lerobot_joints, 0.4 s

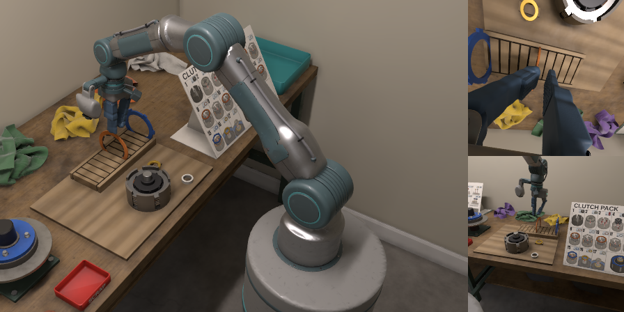R joints -9 44 76 7 60 -8, 682 125 161, 0 11 -99, -22 97 10, 12. Torso joints 167. Base. Camera -407 745 1108, 53 -55 -65, -69 -72 5
{"j1.pos": -8.6, "j2.pos": 43.7, "j3.pos": 75.6, "j4.pos": 7.0, "j5.pos": 59.8, "j6.pos": -7.7, "grip.pos": 13, "t1.pos": 166.7, "forward.pos": 0.0, "left.pos": 0.0, "turn_left.pos": 0.0}

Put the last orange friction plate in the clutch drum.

{"j1.pos": -11.0, "j2.pos": 48.0, "j3.pos": 68.7, "j4.pos": -0.1, "j5.pos": 62.8, "j6.pos": -5.0, "grip.pos": 13, "t1.pos": 166.7, "forward.pos": 0.0, "left.pos": 0.0, "turn_left.pos": 0.0}
